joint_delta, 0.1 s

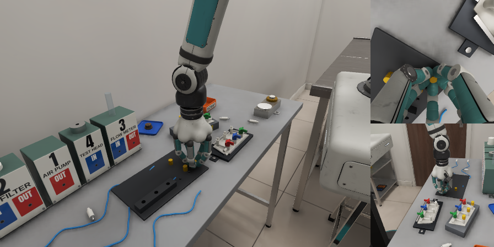R joints -5 37 125 0 18 -141, 463 33 25, -1 0 -100, -83 56 0, 9, tips 0 -11 147, 12 -4 147, 8 11 148, -7 11 147, -11 -3 147. Torso joints 776. Camera 191 502 452, 47 -74 -49, -86 -51 -5

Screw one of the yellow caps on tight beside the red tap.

R500501499500494501491t500508496i486504492m491487490r508487492l512504492
